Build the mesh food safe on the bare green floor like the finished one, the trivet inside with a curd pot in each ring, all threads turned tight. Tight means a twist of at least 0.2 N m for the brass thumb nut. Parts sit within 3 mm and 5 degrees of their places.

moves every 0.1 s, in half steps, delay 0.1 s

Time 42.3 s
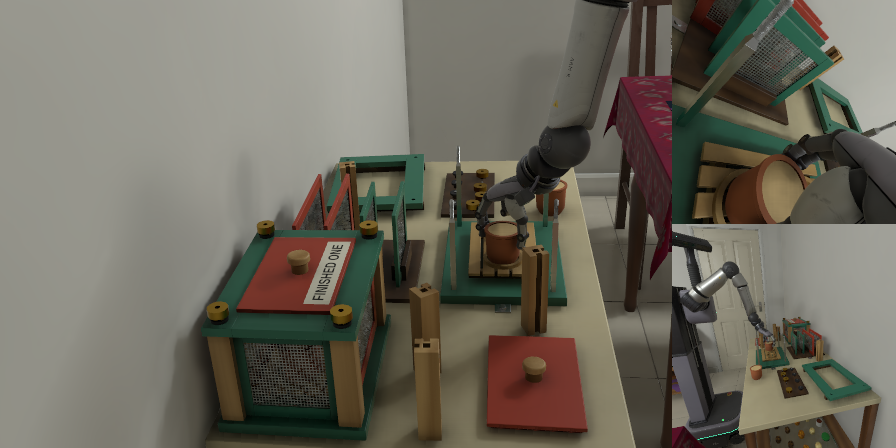C526 R552646526500600501437499578060t513503604i520576605m505576605r492536548e593532510

Rr500499505
Rr500499504
R502484499t500498500i500502500m500502500r500499504e511490507
R502460499e525472516
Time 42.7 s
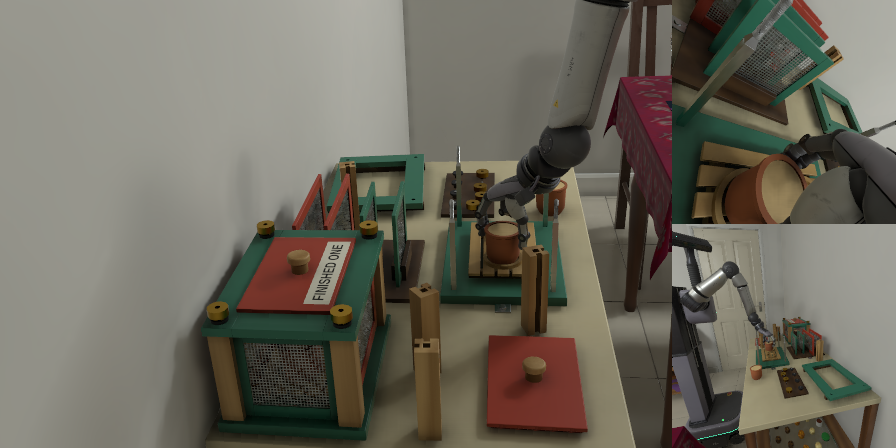C526 R552645526500600501437499578064t513501604i520577605m505577605r492534554e594532510

R507434509500496500500t500497500i500504500m500504500e547450522
R518416529500484500500e568436529
R532418551500472500500
R543434568499462498500
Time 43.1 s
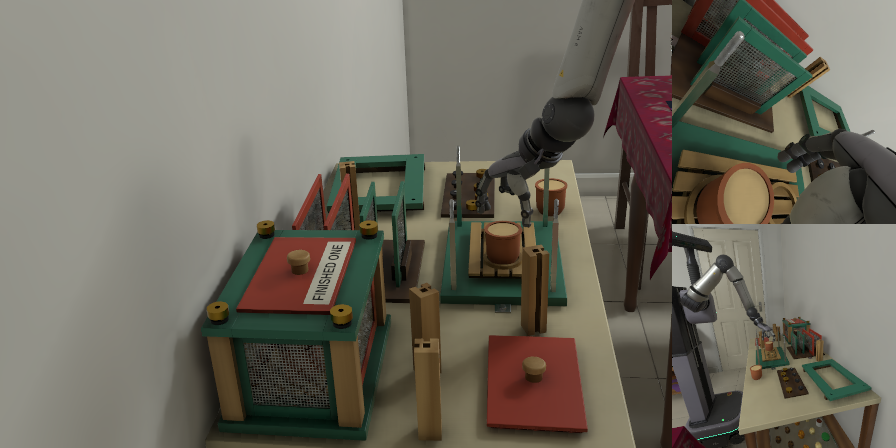C526 R554635529500600501433499574070t513498604i520581605m506581605r492534555e600525513

R548452579499458498500
R552462584499456498500
R552464584500454500500
R552462584500454500500e622502583
